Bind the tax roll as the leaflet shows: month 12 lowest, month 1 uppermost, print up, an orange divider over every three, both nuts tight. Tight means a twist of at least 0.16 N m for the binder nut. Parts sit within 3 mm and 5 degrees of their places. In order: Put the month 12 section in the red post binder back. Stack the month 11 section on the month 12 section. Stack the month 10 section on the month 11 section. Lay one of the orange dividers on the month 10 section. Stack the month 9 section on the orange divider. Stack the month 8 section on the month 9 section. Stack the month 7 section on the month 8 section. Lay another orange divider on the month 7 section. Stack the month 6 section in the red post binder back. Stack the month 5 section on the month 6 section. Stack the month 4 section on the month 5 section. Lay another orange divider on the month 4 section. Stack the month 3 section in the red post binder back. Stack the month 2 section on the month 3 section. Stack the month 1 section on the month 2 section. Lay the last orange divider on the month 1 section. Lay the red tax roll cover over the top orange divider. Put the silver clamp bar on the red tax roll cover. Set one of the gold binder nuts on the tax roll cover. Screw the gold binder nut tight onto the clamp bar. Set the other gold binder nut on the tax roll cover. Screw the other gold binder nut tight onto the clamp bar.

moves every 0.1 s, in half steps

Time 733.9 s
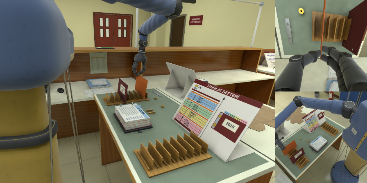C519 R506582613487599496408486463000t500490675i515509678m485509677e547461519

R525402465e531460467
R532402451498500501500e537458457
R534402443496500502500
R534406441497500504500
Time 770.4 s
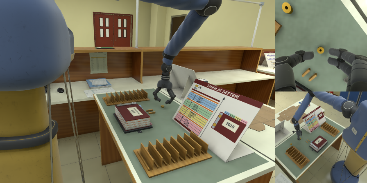C519 R552620543499600500588501453039t500468658i515530660m485530660e576461465

R498496496
hold
R498496496
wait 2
R497508499499500498500
R498522501
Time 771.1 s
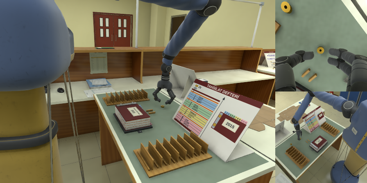C519 R552622543500600500588500453039t500468658i515530660m485530660e576461465

R497530504
R498530501
R498528501
R499524498
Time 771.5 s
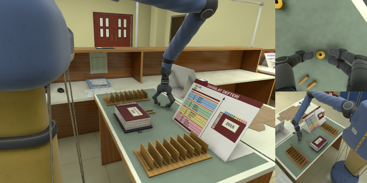C519 R552629543500600500588500453039t500468658i515530660m485530660e575464470

R496512497
hold
hold
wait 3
R498496501
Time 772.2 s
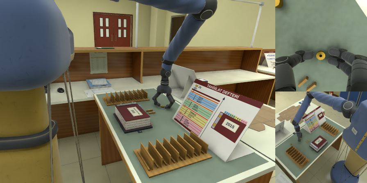C519 R552630543500600500588500453039t500468658i515530660m485530660e574465470

hold
hold
hold
Rt500506500i500495500m500495500
hold
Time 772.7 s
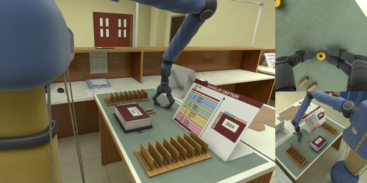C519 R552630544500600500588500453037t500470658i515529660m485529660e574465471

Ri500495500m500495500
Rt500502500i500495500m500495500
Rt500502500i500495500m500495500
Rt500502500i500495500m500495500
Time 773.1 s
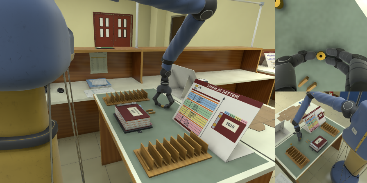C519 R552630544500600500588500453025t500475659i515522660m485523660e574465471

Rt500503500i500495500m500495500
Rt500504500i500495500m500495500
Rt500504500i500495500m500495500
Rt500499500i500495500m500501500
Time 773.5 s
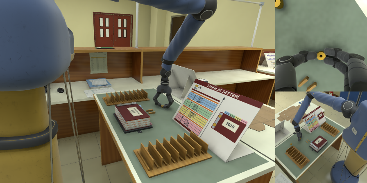C519 R552630544500600500588500453017t500478659i515516660m485518661e574465471

Ri500495500m500501499
Rt500502499i500499499m500498499
Rt500508497i500498498m500494498
Ri500498498m500493498
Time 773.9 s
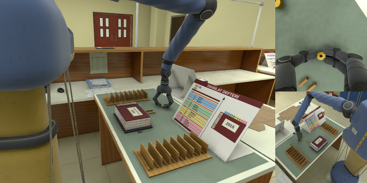C519 R552630544500600500588500453016t500477659i515514660m485518660e574465471

Rt500507497i500496498
Ri500495497m500492496
R499498498
hold
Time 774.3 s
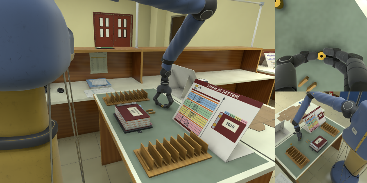C519 R552630544500600500588500453014t500480658i515514660m485518660e574465471

hold
R498476496500498500500t500507497i500494497m500491496
R498452496500496500500
R499426498500494500500t500506498
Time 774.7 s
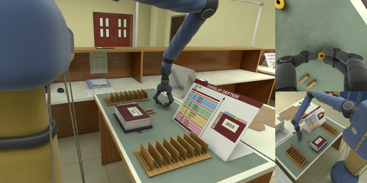C519 R552626544500600500589500454012t500481657i515514660m485517660e575463468

R497408495500492500500i500493496m500491495
R489398492500488500500t500507498i500492496
R478398486498486501500t500507497m500490494
R449418474498484501500
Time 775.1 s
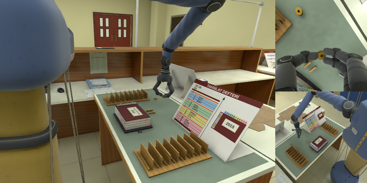C519 R550606542500600501592500461012t500481657i515514660m485517661e578456458

R423440460498480501500i500492495
R405466451497480499500
R397486448497480499500
R393498445498480501500
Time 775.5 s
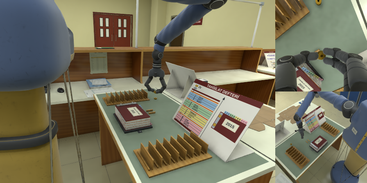C519 R532598534501600500597499475012t500481657i515514660m485517661e579455455

R393500445499480503500
R393498445498480501500t500506499
R393498445500478500500
R393498445500476500500e493514535
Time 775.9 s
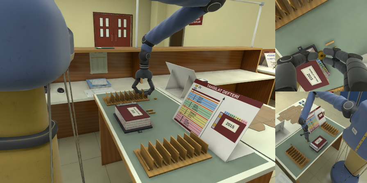C519 R511598523501600500599499489012t500481657i515514660m485517661e578457459

R395498445498476501500e489512546
R394496447498476501500e487518551
R396498446498476501500
R401506448500476500500m500489493
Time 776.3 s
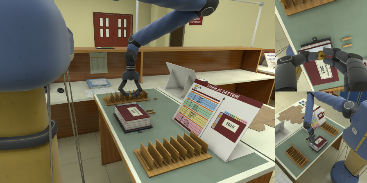C519 R489598512501600500600499507012t500481657i515514660m485517661e574462471

R415516457500478500500
R444528472498482501500
R475536485498488501500
R495526494
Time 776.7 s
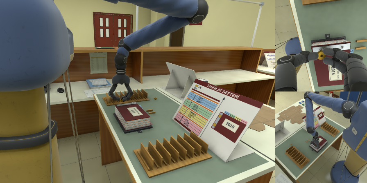C519 R477604506501600500598499520012t500481657i515514660m485517660e570469482

R498508496501498502500
hold
hold
hold
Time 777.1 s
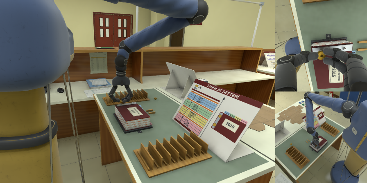C519 R477605505500600500598500521012t500481657i515514660m485517660e570470482

hold
R507498483
R516500470t500505499i500491494m500489492
R518502460
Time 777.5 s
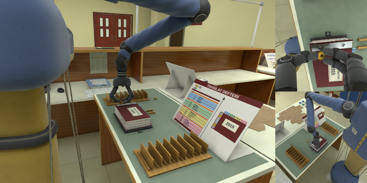C519 R479606502500600500598500521012t500481658i515514660m485517660e571469478

R518504460
R514510469
R509514478
R503516488
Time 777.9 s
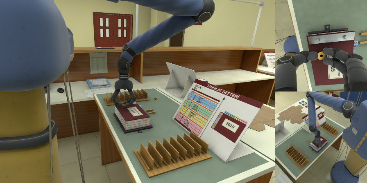C519 R482609496500600500598500521012t500480658i515514660m485517660e573468473

R500514496
R497508499
R498502496
hold
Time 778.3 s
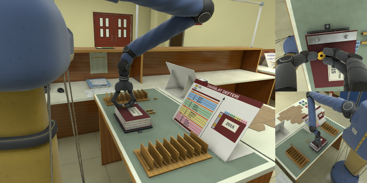C519 R482610496500600500598500521013t500480658i515514660m485516660e573469473

hold
hold
hold
Rt500503499i500496497m500494496
Rt500501500i500499500m500499500
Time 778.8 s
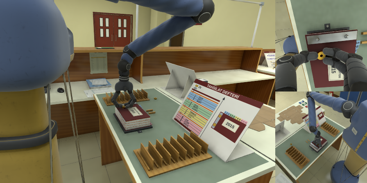C519 R482610496500600500598500521013t500480658i515514660m485517660e573469473

Rt500499500i500502500m500502500
Rt500497500i500503500m500503500
Rt500496500i500504500m500504500
Rt500491502i500511500m500508500
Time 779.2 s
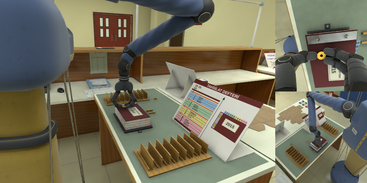C519 R482610496500600500598500521019t500477658i515517660m485519660e573469473

Rt500492500i500512500m500510500
Rt500495500
Ri500505500m500504500
hold
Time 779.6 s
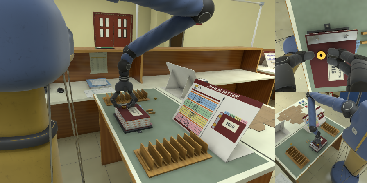C519 R482610496500600500598500521037t500469658i515528660m485529660e573469473

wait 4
Rt500507500i500495500m500495500
R497500499
Rt500506500i500495500m500495500
Ri500495500m500495500
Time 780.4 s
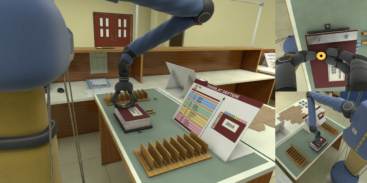C519 R482611496500600500598500521026t500476659i515524660m485524660e573469473

Ri500495500m500495500
R498498496t500502500i500495500m500495500
Rt500503500i500495500m500495500
Rt500504500i500495500m500495500
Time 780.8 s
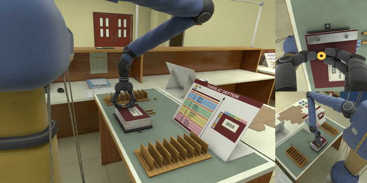C519 R482611496500600500598500521018t500478659i515518660m485519660e573469473

Rt500499500i500495500m500499500
Ri500495500
Rt500500499i500500499m500499499
Rt500506497i500498498m500496498
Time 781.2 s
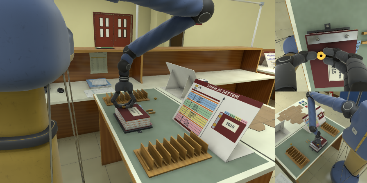C519 R482611496500600500598500521016t500477659i515514660m485518660e573469473

Rt500509496i500496497m500494497
Ri500495498m500493497
Ri500494497
Rt500507497
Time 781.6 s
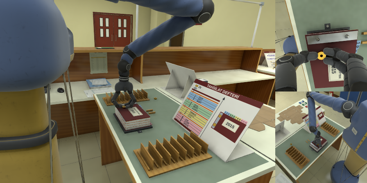C519 R482611496500600500598500521014t500480658i515515660m485517660e573469473

Rm500492496
R497494499i500493497
R496480502t500508497
R493464508
R485468523i500493496m500491496e494488516
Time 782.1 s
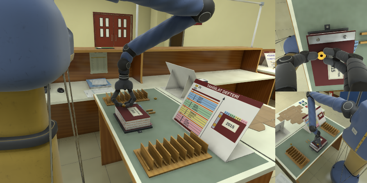C519 R481607497500600500598500521014t500480658i515515660m485517660e573468473

R476484538t500509496i500492495
R472494547i500491495m500490495
R477498540
R485496523
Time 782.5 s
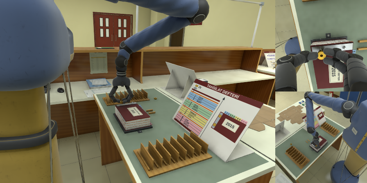C519 R477606505500600500598500521014t500480658i515515660m485517661e570469481

R494496505
hold
hold
hold
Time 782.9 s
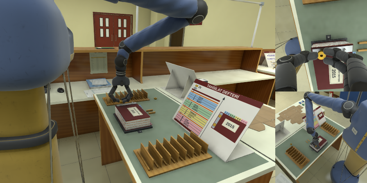C519 R476606506500600500598500521014t500480658i515515660m485517661e569469482

R496500500
R494502501
hold
hold
